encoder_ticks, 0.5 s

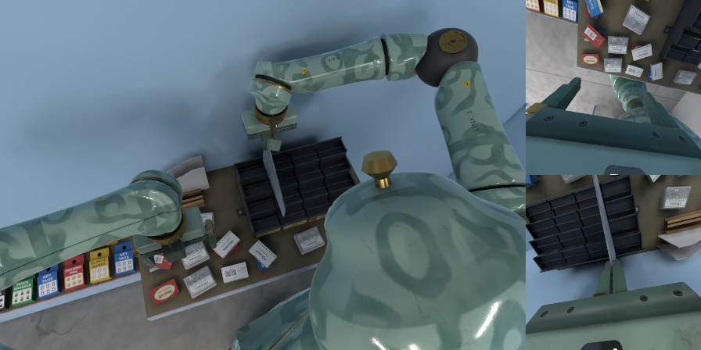R joints 109 24 -112 95 -104 86 -129, 472 -101 210, 4 -1 -100, 16 99 0, 2. L joints 117 45 -113 134 128 -90 101, 308 170 232, -5 0 -100, -15 -99 0, 110. Torso joints 445. Base. Camera 82 127 869, 42 -24 -87, -45 -89 3
3285,2320,768,3134,862,3031,585,2,3375,2562,767,3575,3499,1026,3203,110,445,0,0,2048

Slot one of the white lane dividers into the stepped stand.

3276,2318,765,3132,861,3026,586,0,3375,2562,767,3574,3499,1026,3202,110,445,0,0,2048
